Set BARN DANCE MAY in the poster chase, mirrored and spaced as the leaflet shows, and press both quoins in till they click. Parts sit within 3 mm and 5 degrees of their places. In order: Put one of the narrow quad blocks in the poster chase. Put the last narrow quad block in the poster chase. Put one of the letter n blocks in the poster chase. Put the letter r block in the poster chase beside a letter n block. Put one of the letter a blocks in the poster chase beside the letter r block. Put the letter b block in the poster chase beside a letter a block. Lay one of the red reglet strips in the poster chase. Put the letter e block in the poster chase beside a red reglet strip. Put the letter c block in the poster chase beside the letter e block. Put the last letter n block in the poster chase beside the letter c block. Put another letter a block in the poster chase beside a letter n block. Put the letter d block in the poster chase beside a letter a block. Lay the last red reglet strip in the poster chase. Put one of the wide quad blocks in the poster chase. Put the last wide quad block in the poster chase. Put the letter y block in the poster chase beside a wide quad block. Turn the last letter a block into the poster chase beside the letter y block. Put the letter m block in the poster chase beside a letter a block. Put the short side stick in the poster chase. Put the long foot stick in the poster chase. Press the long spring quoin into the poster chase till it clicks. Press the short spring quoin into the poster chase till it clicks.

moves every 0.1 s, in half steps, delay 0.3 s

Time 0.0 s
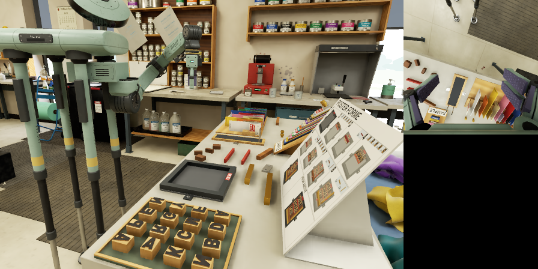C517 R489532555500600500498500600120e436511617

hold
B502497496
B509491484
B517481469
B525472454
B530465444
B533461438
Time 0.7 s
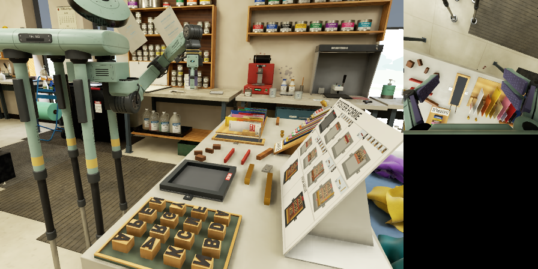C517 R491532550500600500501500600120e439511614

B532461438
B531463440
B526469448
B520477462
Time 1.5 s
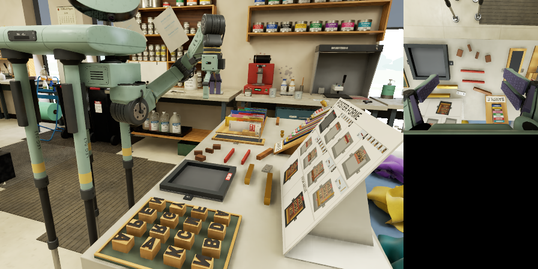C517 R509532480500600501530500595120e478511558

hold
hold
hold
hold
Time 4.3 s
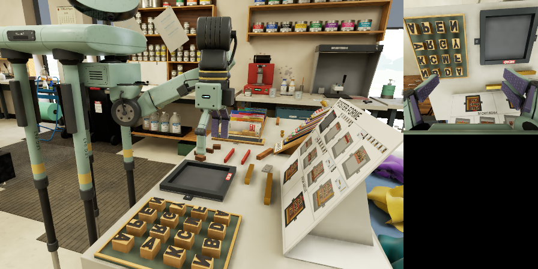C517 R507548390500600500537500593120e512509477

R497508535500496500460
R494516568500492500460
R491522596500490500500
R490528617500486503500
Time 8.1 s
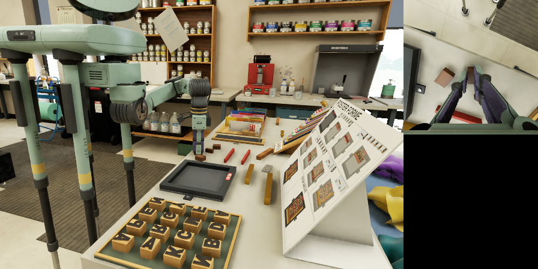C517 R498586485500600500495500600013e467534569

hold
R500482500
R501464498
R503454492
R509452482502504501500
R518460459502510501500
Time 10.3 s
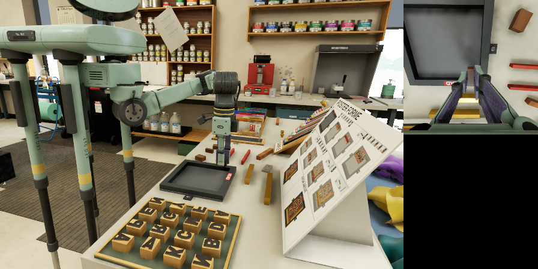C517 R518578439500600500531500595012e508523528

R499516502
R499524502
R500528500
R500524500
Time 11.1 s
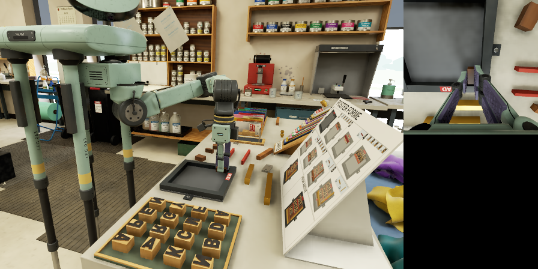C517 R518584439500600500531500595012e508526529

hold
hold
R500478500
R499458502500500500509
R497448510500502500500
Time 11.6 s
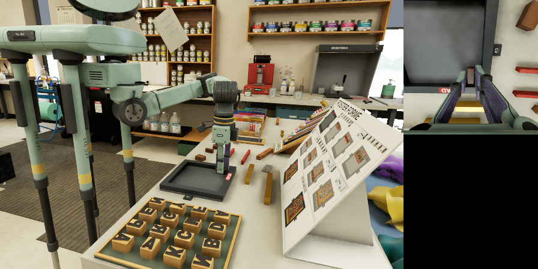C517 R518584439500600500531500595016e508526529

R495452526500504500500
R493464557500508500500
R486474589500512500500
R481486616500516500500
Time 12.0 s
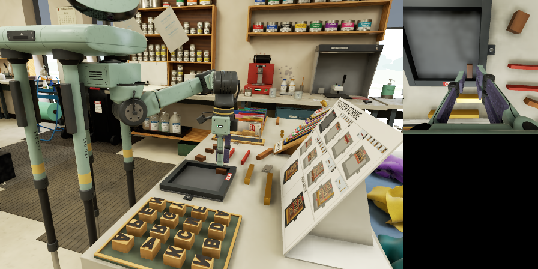C517 R518576440500600500531500595025e507523529

R479494632502518501500
R479500636502518501500e392512609
R478504631502518501500e381502596
R480512617502516501500e392518579
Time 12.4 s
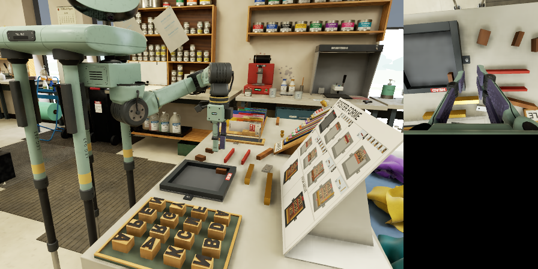C517 R515571460501600499540500592025e497524544

R484520592502512501500e419536555
R491528558502508501500
R496528529
R500520507
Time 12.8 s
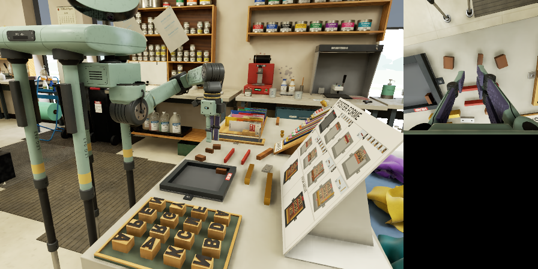C517 R510573485500600499551501586025e475528564

hold
R500502500
hold
hold
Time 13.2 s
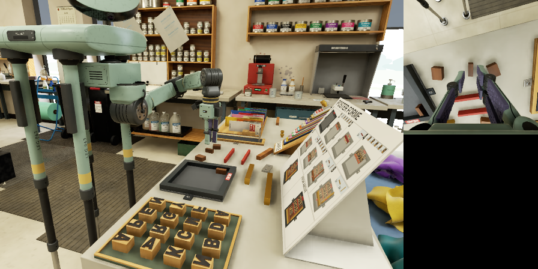C517 R510577491500600500553500585025e467534569

hold
R501510498500502500500
R503520500500504500500
R503526500
R500528500
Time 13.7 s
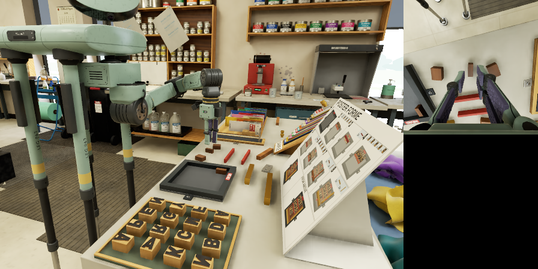C517 R510577491500600500553500585025e468534569

R500528500
R500526500
R500516500
hold
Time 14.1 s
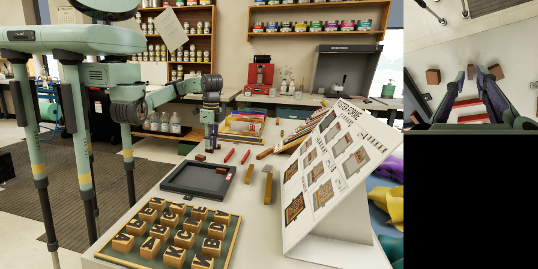C517 R510583491500600500554500584025e468537570

hold
R500500500500500500483
hold
hold
hold
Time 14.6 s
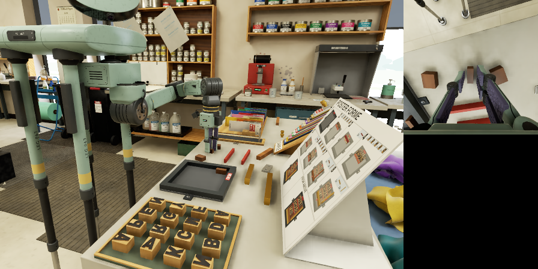C517 R510586491500600500554500584025e468539570

hold
hold
hold
hold
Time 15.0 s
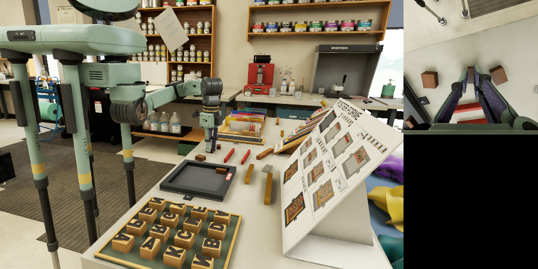C517 R510586491500600500554500584013e468539570

R500482500
R500464500
R500452493
R502452481500498500500
R501460456500496500500
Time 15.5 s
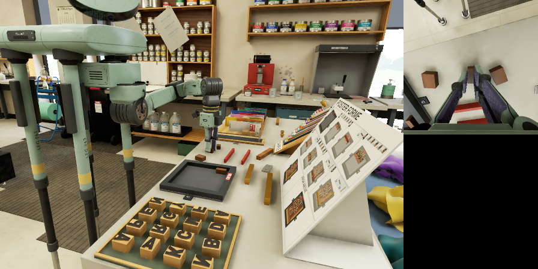C517 R510585491500600500554500584012e468538570

R500472430500494500500
R501482401500490500500e578448438
R501490378500488500500
R499496370500488500500
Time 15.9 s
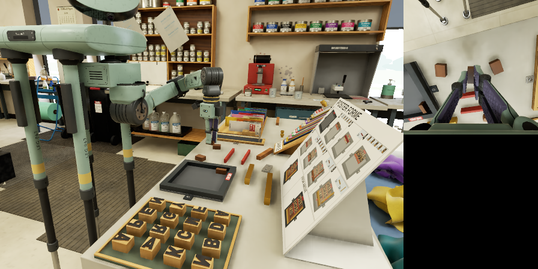C517 R510575487500600500553500585012e472532567

R499500367497488500500
R501500364497486500500
R500500366498486499500
R500502366498488499500e573502378
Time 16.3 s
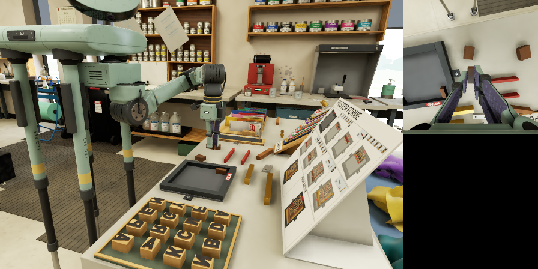C517 R510573464500600501547499588012e490521551

R502504367498488499500e565512372
R501510381497488500500
R501512398498490499500
R500520433497494498500
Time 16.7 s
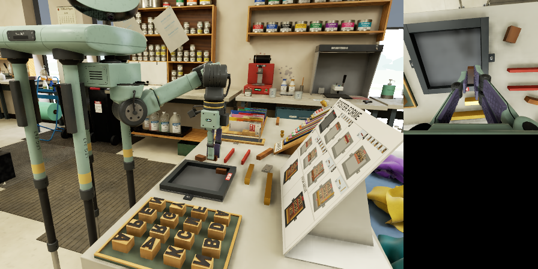C517 R510572435500600501538499592012e507516525

R501524466498496499500
R503518490
R501506498
hold
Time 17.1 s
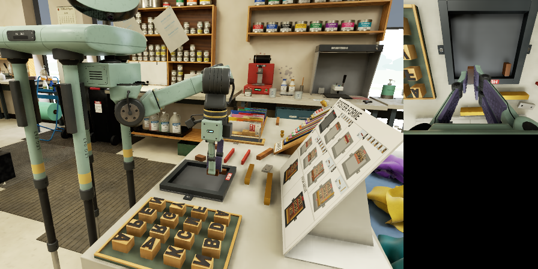C517 R510574416499600501532499595012e514517504

hold
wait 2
R500508500
R497518500
R497528500
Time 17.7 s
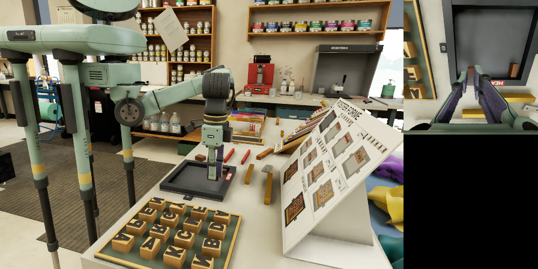C517 R510577413500600500531500595012e515518503

R499530502
R500524500
R500516500498500499510
R500508500498500499504
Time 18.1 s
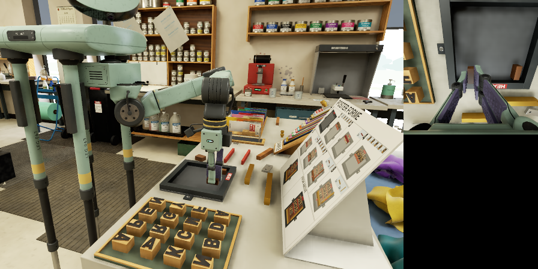C517 R510581413500600500531500595012e515519503

R500504500500500500500
R500500500
hold
hold
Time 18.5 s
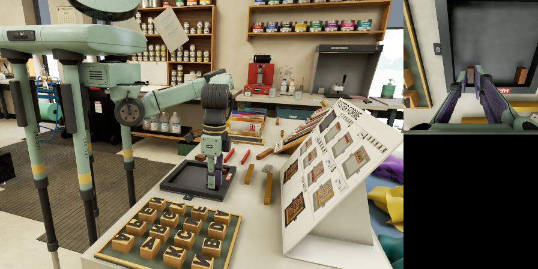C517 R510584413500600500531500595016e516521504

hold
R500478500
R500458497500500500525
R499446492500496500500
R497450480500488500500
R496460455500472500500
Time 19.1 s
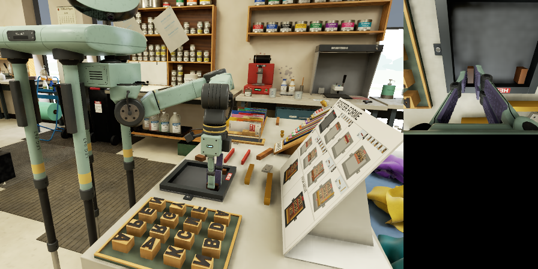C517 R510583413500600500531500595016e516521504

R494472428500456500500e508498426
R492486400500440500500e508504396
R490496383500428500500
R489498374500424500500e487494376
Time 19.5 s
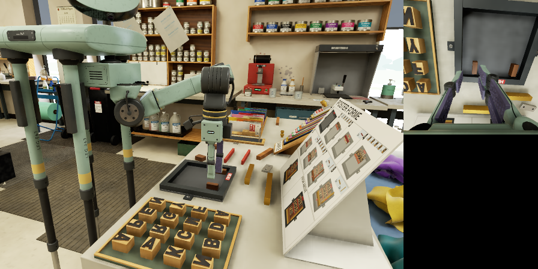C517 R509574411500600500525500597033e514515499

R487498373498422499500e486516375
R488502372500422497500e476518375
R489502374500422497500
R488500372498422499500
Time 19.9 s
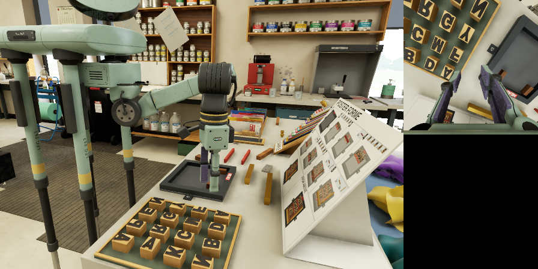C517 R507571386499600501474499597041e514515476

R489502374497424498500
R490506386497430498500
R493510405498442496500
R497512438497460498500
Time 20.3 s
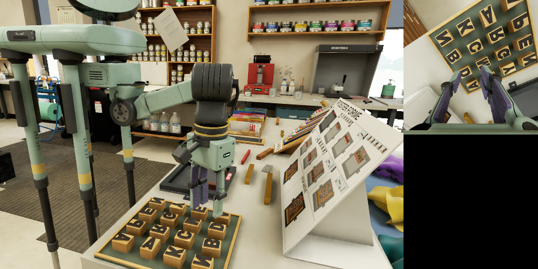C517 R505570360499600501426498567041e507518449

R498516466498478499500
R502512487
hold
hold
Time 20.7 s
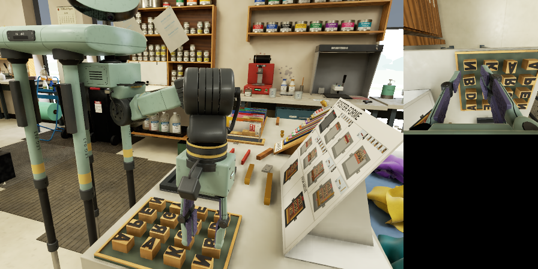C517 R502572340499600501405499532041e494522429

R500500500498500499500
hold
hold
hold
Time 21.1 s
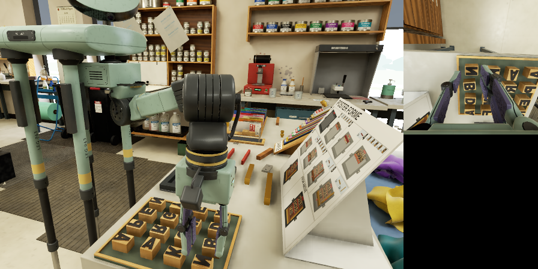C517 R503574338500600500404499528041e493523427

R499508502500498500500
R496518505
R496528505500498500500
R499530502
R500526500
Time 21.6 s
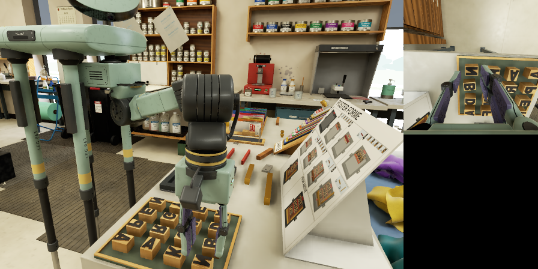C517 R502574338500600500404500528041e493523428

R500520500
R500512500
hold
hold
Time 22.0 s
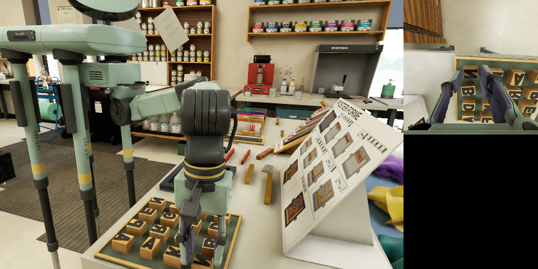C517 R502580339500600500404500527041e495525429

R500498500500500500487
hold
hold
hold
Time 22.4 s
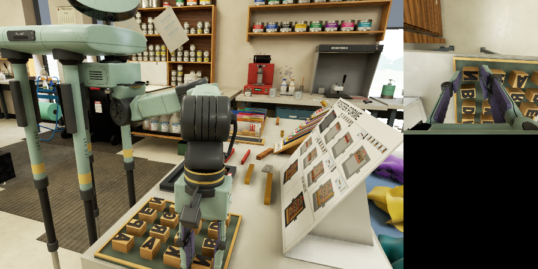C517 R502581339500600500404500527041e496525429

hold
hold
hold
hold
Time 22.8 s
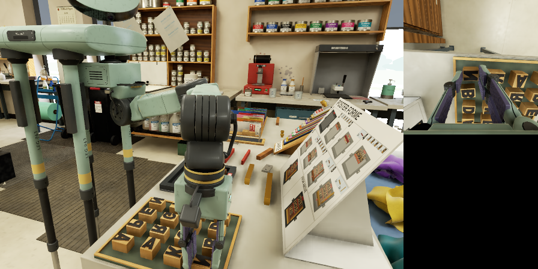C517 R502581339500600500404500527033e495525429

R500484500
R500466503
R501454508
R503456522
R509464552
R512474581
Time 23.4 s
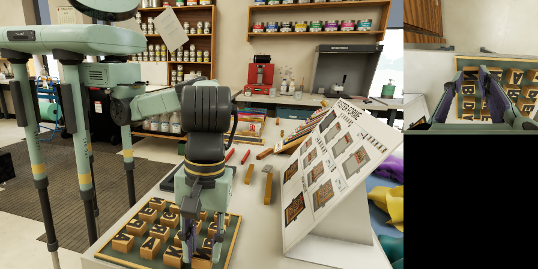C517 R502577339500600500404500527033e495524429

R518484610502502501500
R519494626
R521498636502502501500e559500631
R520500637e550510634
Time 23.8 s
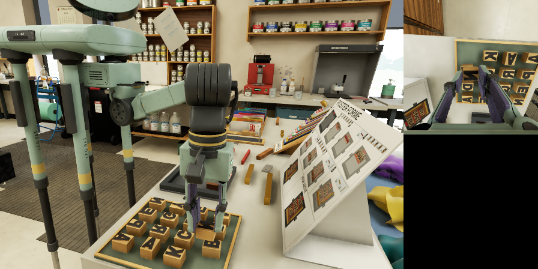C517 R504570352501600499404501527033e501518439

R521500636502502504500
R520500637503502502500
R520500637
R520500637502502501500
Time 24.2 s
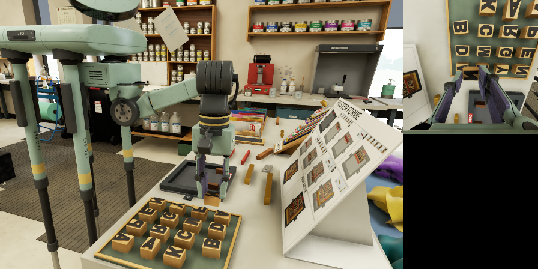C517 R508570379501600499404501528033e513516466

R521502636
R521504633502502501500
R518508623
R514512602502502501500
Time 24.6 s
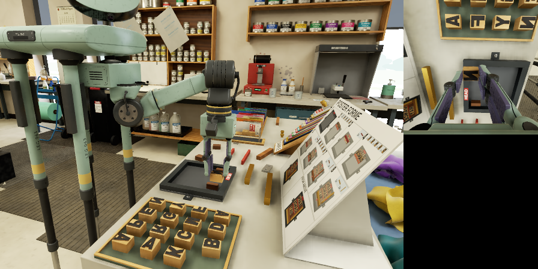C517 R512569407501600499404501529033e515515494

R510518567
R507522538
R504516515
hold
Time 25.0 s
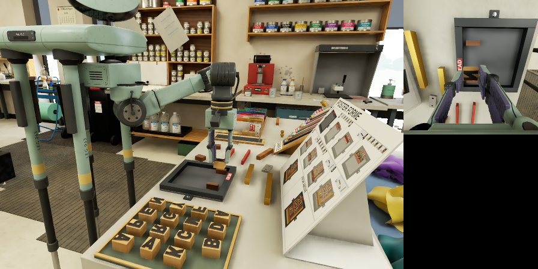C517 R516571430501600499405501531033e510518519

hold
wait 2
R500508497
R498516496
R498524496
